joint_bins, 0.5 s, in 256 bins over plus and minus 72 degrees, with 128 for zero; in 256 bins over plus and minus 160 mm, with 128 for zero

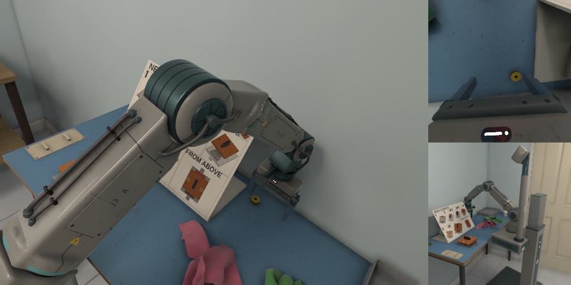R joints -8 48 -8 80 7 53 -13, 665 29 51, -1 0 -100, -19 98 0, 106. Torso joints 476. Camera 171 -240 673, 52 56 -64, 80 -57 15

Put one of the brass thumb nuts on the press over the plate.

127 131 128 125 128 128 130 247 128
